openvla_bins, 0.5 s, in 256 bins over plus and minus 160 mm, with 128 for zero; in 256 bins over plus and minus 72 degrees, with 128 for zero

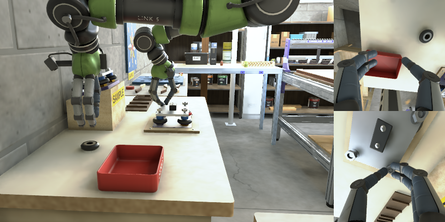R -14 -36 1069, 0 97 23, -90 10 -42, 6, tips 0 -12 144, 12 11 146, -12 11 145. L -167 9 630, 1 97 24, 0 -24 97, 54, tips 0 36 145, 12 -35 146, -12 -35 146. Base. Camera 291, 0 -97 -24

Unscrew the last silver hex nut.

127 127 129 128 30 104 0 128 128 128 128 128 128 128 128 128 128 128 128 128 128 128 109 128 128 128 128 128 128 128 128 128 128 128 128
